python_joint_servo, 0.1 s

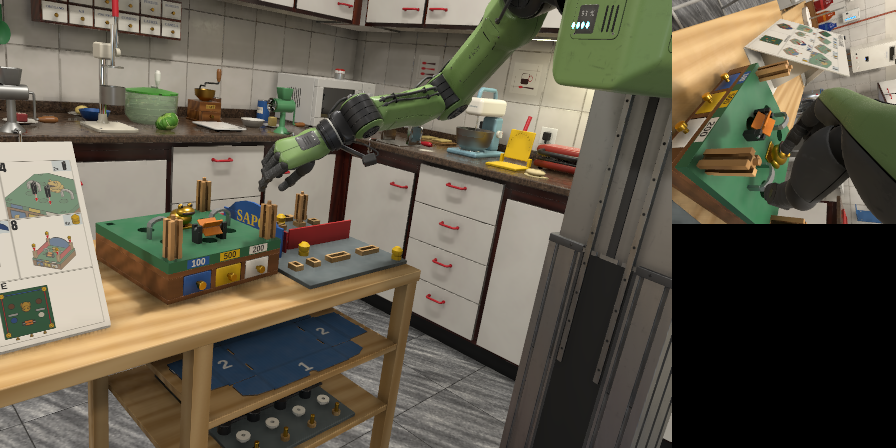R joints -24 50 116 -47 11, 420 -424 988, 23 -57 -79, 95 30 7, 22, tips 14 21 125, 15 73 125, 6 43 74, -10 40 66. Torso joints 864. Base. Camera 839 527 1225, -50 -82 -28, -87 48 12
arm.servo_j([-0.421, 0.876, 2.021, -0.817, 0.198])
arm.gripper.move(0.022)
arm.move_thumb(0.014, 0.021, 0.125)
arm.move_index(0.015, 0.073, 0.125)
arm.move_middle(0.006, 0.043, 0.074)
arm.move_ring(-0.010, 0.040, 0.066)
torso.move(0.864)
base.move(0.000, 0.000, 0.000)

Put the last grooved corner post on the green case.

arm.servo_j([-0.461, 0.967, 2.010, -0.805, 0.433])
arm.move_thumb(0.014, 0.022, 0.124)
arm.move_ring(-0.010, 0.041, 0.065)
